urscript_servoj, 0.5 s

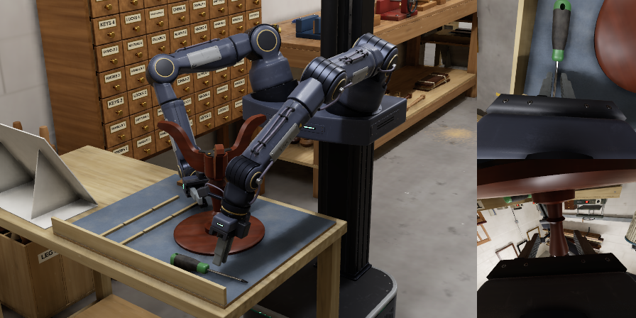R joints 30 89 11 87 93 62 -7, 525 -29 102, 53 85 0, -85 53 0, 68. L joints 5 86 4 39 -17 42 -77, 707 143 56, 23 -19 -95, -96 -18 -20, 16. Torso joints 576. Base. Camera 1725 1027 848, -72 -58 -37, -62 79 -3
servoj([0.5168, 1.5520, 0.1946, 1.5144, 1.6165, 1.0796, -0.1235]) # right
rq_move(98) # right
servoj([0.0842, 1.4981, 0.0617, 0.6804, -0.2922, 0.7291, -1.3385]) # left
rq_move(218) # left
set_torso([0.576])
set_base([0.000, 0.000, 0.0000])

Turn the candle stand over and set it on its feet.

servoj([0.5003, 1.5643, 0.2078, 1.4951, 1.6277, 1.0646, -0.1182]) # right
rq_move(105) # right
servoj([0.1613, 1.2221, 0.0840, 0.9236, -0.2889, 0.7577, -1.4032]) # left
set_base([0.000, 0.000, 0.0003])
